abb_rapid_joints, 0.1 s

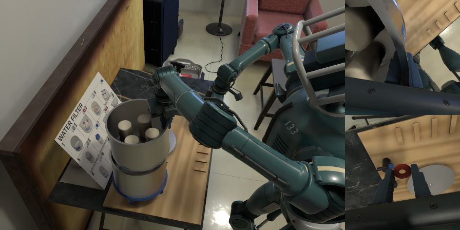R joints 96 86 -116 132 -113 67 -129, 344 -334 928, 22 1 -98, -1 100 0, 29. L joints 119 -4 -121 70 -48 73 0, 479 -59 1076, -3 -3 -100, -86 -51 4, 7. Torso joints 444. Base. Camera 333 682 1836, 12 -72 -69, -98 -20 3
T_ROB_R: MoveAbsJ [95.9,85.9,-115.9,132.3,-113.4,66.7,-129.5], vmax, fine, tool0;
T_ROB_R: g_MoveTo 29.0;
T_ROB_L: MoveAbsJ [118.6,-3.6,-120.6,70.4,-48.0,72.7,0.1], vmax, fine, tool0;
T_ROB_L: g_MoveTo 6.7;
Set_torso [443.7];
Set_base [0.0,0.0,0.0];

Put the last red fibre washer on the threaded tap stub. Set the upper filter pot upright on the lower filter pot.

T_ROB_R: MoveAbsJ [95.8,86.1,-115.9,132.4,-113.5,66.6,-129.5], vmax, fine, tool0;
T_ROB_R: g_MoveTo 0.0;
T_ROB_L: MoveAbsJ [120.1,-4.1,-121.0,71.4,-49.0,72.2,1.6], vmax, fine, tool0;
T_ROB_L: g_MoveTo 0.2;
Set_base [0.0,-0.1,0.0];
